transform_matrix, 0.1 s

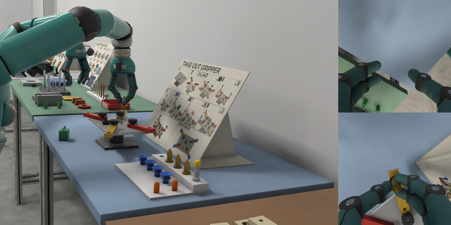R 536 104 970, 5 1 -100, 86 -51 4, 2, tips 0 -11 145, 12 9 147, -12 7 146. L 392 335 1005, 0 0 -100, -78 -63 0, 41, tips 0 30 145, 12 -29 146, -12 -29 146. Base. Camera 250 -1367 1217, 29 94 -19, 96 -29 5
right matrix: 0.509 0.859 0.052 0.536 0.860 -0.510 0.006 0.104 0.031 0.042 -0.999 0.970; gripper: 0.002; thumb: 0.000 -0.011 0.145; index: 0.012 0.009 0.147; middle: -0.012 0.007 0.146
left matrix: 0.627 -0.779 -0.004 0.392 -0.779 -0.627 0.002 0.335 -0.004 0.002 -1.000 1.005; gripper: 0.041; thumb: 0.000 0.030 0.145; index: 0.012 -0.029 0.146; middle: -0.012 -0.029 0.146
base: 0.000 0.000 0.000

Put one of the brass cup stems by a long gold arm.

right matrix: 0.508 0.860 0.052 0.536 0.861 -0.509 0.005 0.104 0.031 0.042 -0.999 0.965; gripper: 0.000; thumb: 0.000 -0.005 0.143; index: 0.012 0.004 0.145; middle: -0.012 0.003 0.145
left thumb: 0.000 0.029 0.146; middle: -0.012 -0.028 0.147
